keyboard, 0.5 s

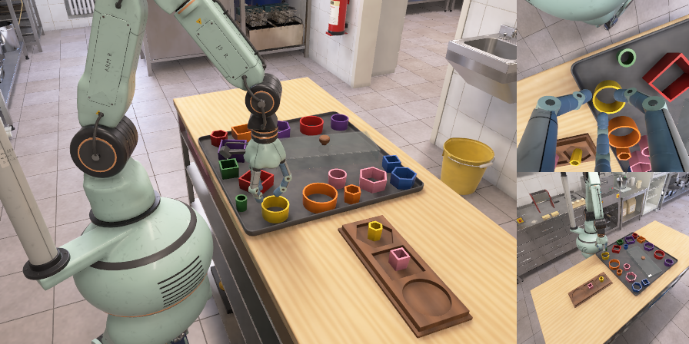R 8 616 825, 1 100 0, 48 0 88, 38, tips 0 -27 146, 24 13 147, -23 13 147. Base. Camera 705, -1 56 83, 100 1 0

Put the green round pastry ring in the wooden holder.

> a57 f26 w35 e1 x1
